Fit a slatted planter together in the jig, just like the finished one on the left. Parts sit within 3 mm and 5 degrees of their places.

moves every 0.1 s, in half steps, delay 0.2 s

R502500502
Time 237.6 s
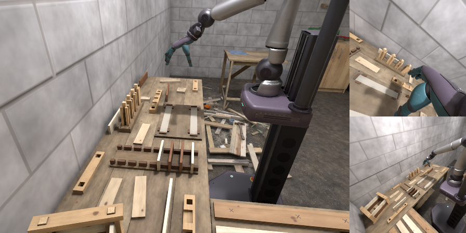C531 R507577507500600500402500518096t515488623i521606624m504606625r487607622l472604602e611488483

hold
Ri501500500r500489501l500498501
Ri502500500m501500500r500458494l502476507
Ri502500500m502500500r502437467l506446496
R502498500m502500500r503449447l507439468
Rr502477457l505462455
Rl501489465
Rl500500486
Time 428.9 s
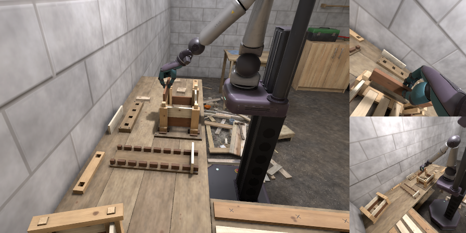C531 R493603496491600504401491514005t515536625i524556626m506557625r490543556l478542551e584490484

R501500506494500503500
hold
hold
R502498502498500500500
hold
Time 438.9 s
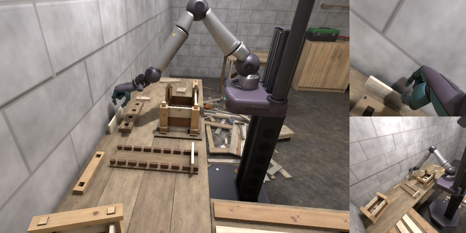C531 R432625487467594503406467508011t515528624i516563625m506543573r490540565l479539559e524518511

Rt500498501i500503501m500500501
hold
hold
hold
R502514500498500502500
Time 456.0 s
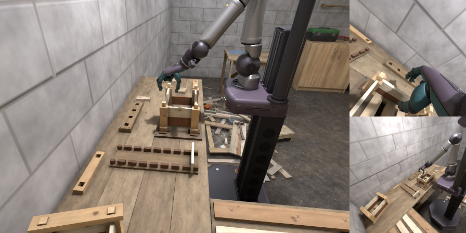C531 R496603486489599505401489509056t515512625i524584626m506583625r490540566l479539559e583488502

R556520347497500492500t500509500i500487500m500488500
R556520347497500492500t500509500i500494500m500495500
R554520347t500503500i500494500m500494500
R554520347497500494500t500504500
R554522347497500494500t500503499i500496499m500497499
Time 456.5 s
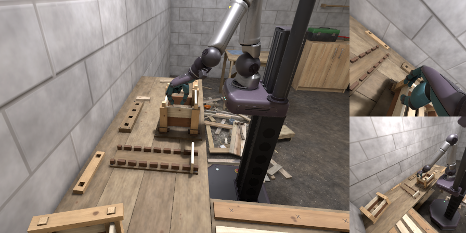C531 R506606456494600503401494509027t515526625i524568626m506568626r490540566l479539559e577489498

R554528347495500493500t500503500i500499500m500499500
R553540354
R548556366497500494500e414556403
R541572387497500496500
R531584417
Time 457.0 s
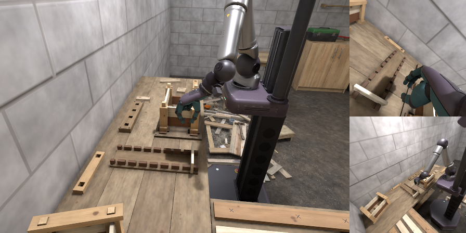C531 R516611429498600501400498509020t515529624i524565626m506564625r490540566l479539559e561494485

R519582449498500498500
R511570474
R507550489
R504530497
hold
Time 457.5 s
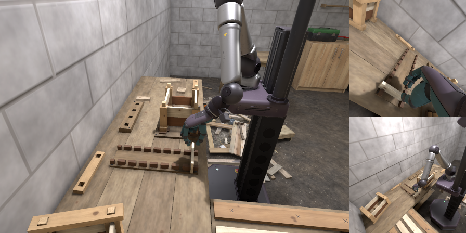C531 R521626412500600501400500509020t515529625i524565626m506564626r490540566l479539559e549505468

hold
hold
hold
R501512504
R501526504498498500500
R501540504
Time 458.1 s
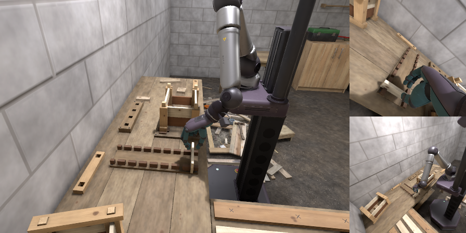C531 R522630412500600500400500509020t515529625i524565626m506564626r490540566l479539559e548508465

R502546502
R502540502
R502532502500500500500t500505500i500493500m500494500
R502518502
Rt500505500i500493500m500494500
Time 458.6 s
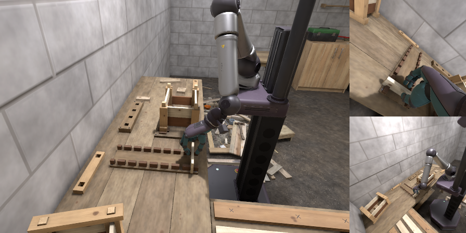C531 R521637412500600500400500508020t515530625i524565626m506564626r490540566l479539559e545511462

R502504502t500505500i500493500m500494500
Rt500505500i500493500m500494500
Rt500502499i499497499m500499499
Rt501507497i499496498m500498498r500500499l500500499
Rt501512496i498495497m500497497r500500497l500500497
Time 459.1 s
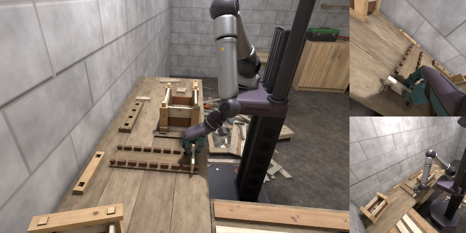C531 R521639412500600500400500508007t515534626i525556627m506556626r490540566l479539559e545513460

Rt501514496i498493497m500495498
Rt501513496r500500497
Rr500500497l501501498
R500494502m499494497l501501498
R500474502r500500497l500501498
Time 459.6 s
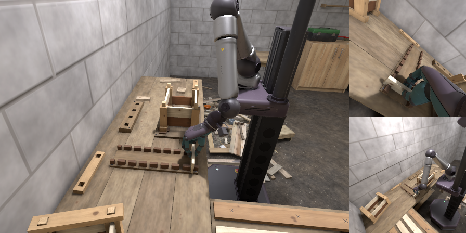C531 R522639412500600500400500508005t515536624i524556626m507556625r490540563l479540556e544513460

R500448502
R501410508500502500500r500500497l500500498e528450557
R502380516500506500500
R501360534500512500500m500495498r500501498l500501498
R499354555500520500500
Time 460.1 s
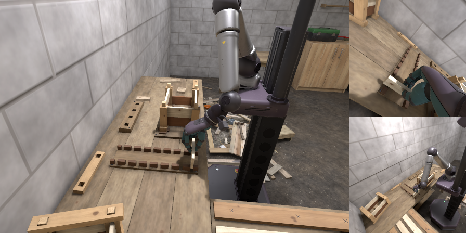C531 R521633412500600500400500509005t515536624i524556626m506556625r490540559l479541554e547509464

R497362581500532500500
R496378605500542498500r499501499l500500499
R495400628500552498500
R491420644498558498500
R491440655498562498500t502512496r500501499
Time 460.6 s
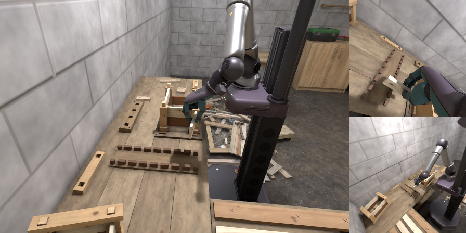C531 R521607423500600499403500523005t515536624i524556626m506556625r490541557l478542552e561495483

R489456661500564498500
R490470667500566498500
R491480669500568498500
R491484669500568498500
R491486669500568498500
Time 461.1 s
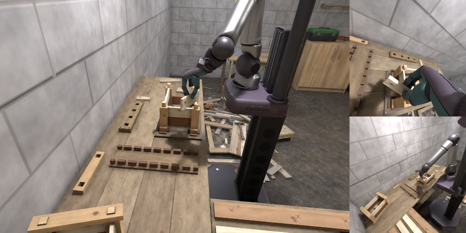C531 R519595452500600498420501560005t515536624i524556626m506556625r490542556l478542551e580488497

R491484669500568498500
R491484669500568498500
R491484669500568498500
R490486667500566498500
R490490665500566498500
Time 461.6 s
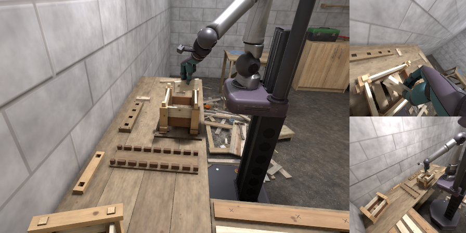C531 R516591488501600497459503591005t515536624i524556626m506556625r490542556l478542551e592488502

R491498657500562498500
R492516636500554498500
R495532610502544498500
R498544573502530500500
R497544541
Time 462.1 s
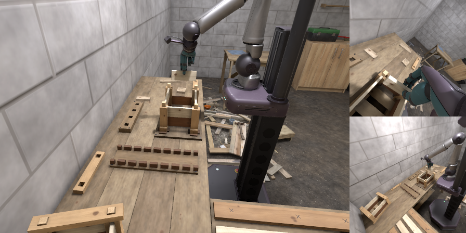C531 R514591518501600495500505600005t515536624i524556626m506556625r490542556l478542551e590488501

R500532518
hold
hold
hold
hold
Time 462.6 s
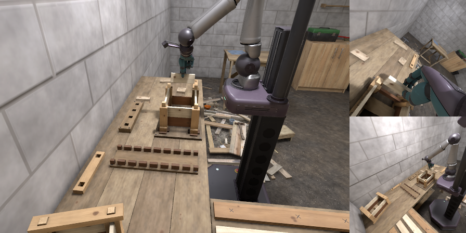C531 R513598525500600496510504599005t515536624i524556626m506556625r490542556l478542551e581488502

R500500500501500494500
R498500500503500490500
R496502501502500486500
R496502501502500484500
R498508500502500488500
R500512500
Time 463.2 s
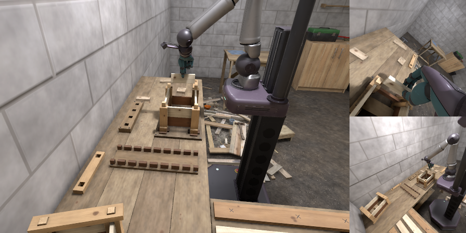C531 R513598525505600497510502599005t515536624i524556626m506556625r490542556l478542551e578488502

R496514503
R494514503
R494516503
R498520502500500502500
R506524501499500510500
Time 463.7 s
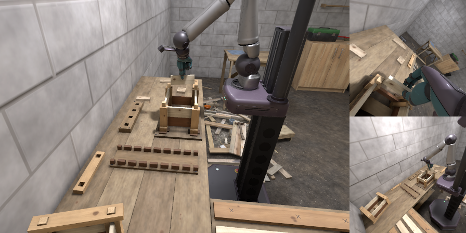C531 R513600525510599498510501600005t515536624i524556626m506556625r490542556l478542551e573489502

R514524500500500516500
R516518500500500516500
hold
hold
hold
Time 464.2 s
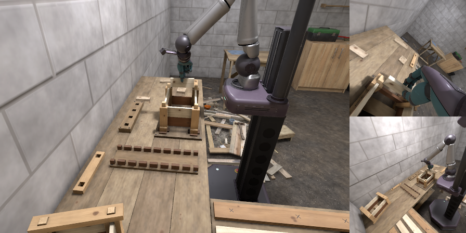C531 R513605525504600498510501600005t515536624i524556626m506556625r490542556l478542551e573489502

hold
R500500500500500502500
hold
R500504502502500502500
R502506502
R502510502
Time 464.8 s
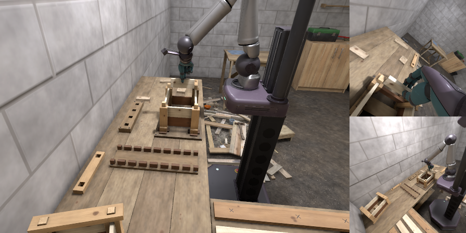C531 R513605525502600498510501600005t515536624i524556626m506556625r490542556l478542551e573489502

R502512502
hold
hold
hold
hold
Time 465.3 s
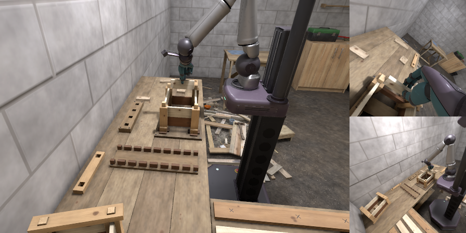C531 R513607525501600499510500600005t515536624i524556626m506556625r490542556l478542551e572490502

R502516500
R502534500
R502552500
R502558502e445516508
R502552502
R502542502
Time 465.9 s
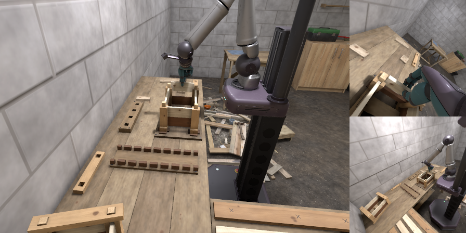C531 R513611525501600499510500600005t515536624i524556626m506556625r490542556l478542551e568491502

R502526500
hold
hold
hold
Rt502509498i499495498m500496498r500501500
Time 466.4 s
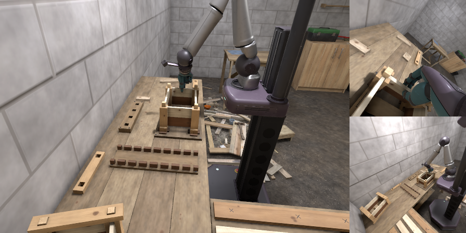C531 R513619525501600499510500600005t515536624i524556626m506556625r490542556l478542551e560493503

R502500502t500503499i500498499m500498499r500501500
R502498502t500499500i500501500m500501500r500499500
Rt500497500i500503500m500503500r500499500
Rt500495500i500505500m500505500
Rt500494500i500507500m500506500r500499504l500500503
Rt500498500i500505500l500499503
R502498502m500502500r500499507l501498506
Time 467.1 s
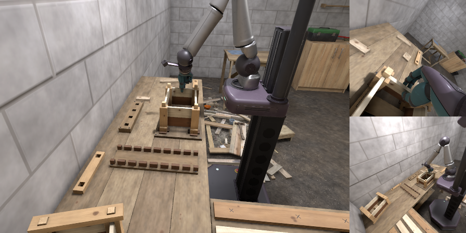C531 R513619525501600499510500600012t515532625i524559626m506559625r490542556l478542551e560493503

hold
Ri500499500r500500504l500500503
R502494502r500500502l500500502
R502476502r500500502
R505454505498498500500t500495500i500505500m500505500
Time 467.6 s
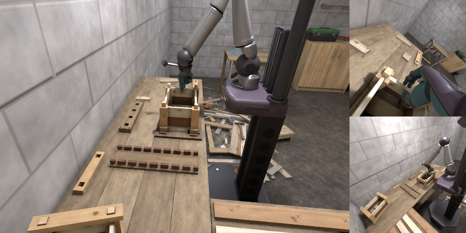C531 R513619525501600499510500600018t515530625i524564626m506563625r490541564l478540558e560493503

R512438533498484500500t500486500i500514500m500514500l501500501
R523438566498468500500
R534462602500452502500
R540492628500440502500
R545520641500432502500
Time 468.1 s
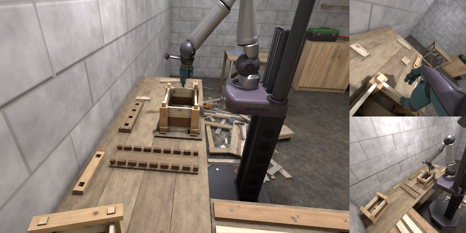C531 R515610530501600499500501600043t515518625i524576626m506576625r490541566l479540559e571490503

R545532641500430502500
R542532617500440500500
R534526588500454500500
R527520565500466500500
R522516556500472500500e487504536
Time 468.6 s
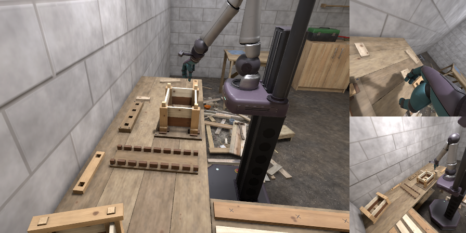C531 R522613556501600499459501591046t515516624i524577626m506577625r490541566l479540559e579489506

R521514554500474500500
R519516552500474500500
R519514550500474500500
R517514548500476500500
R517512548500476500500
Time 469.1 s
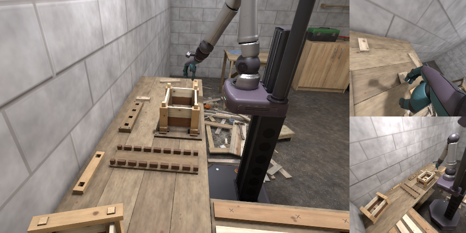C531 R526617567501600499442501582046t515516624i524577626m506577625r490541566l479540559e577489513

R517512548500478502500
R516512546500476502500
R517512552500474502500
R523516567500468502500
R528520585500460502500
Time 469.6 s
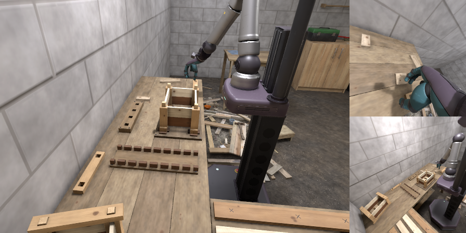C531 R529619576501600499430501571046t515516624i524577626m506577625r490541566l479540559e585492529

R534526602500452502500
R538530620500444502500
R542538634500436502500
R543546637500434502500e546594601
R541556628502438502500e513590593
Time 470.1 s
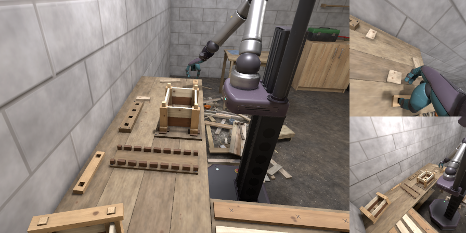C531 R535624594501600499412502547046t515516624i524577626m506577625r490541566l479540559e604503549

R534566602502448502500e489580582
R524568571502462502500e477568568
R514562541e472550548
R507548519e476532532
R503528506502496500500e484516516
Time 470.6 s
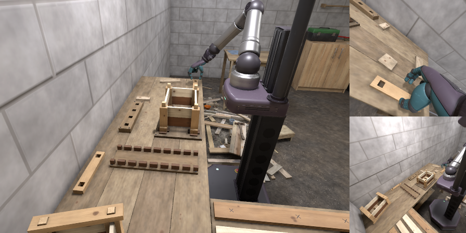C531 R541634615500600499401500515046t515516624i524577626m506577625r490541566l479540559e608520567

Re491508507
hold
R500500498500500500500
hold
hold
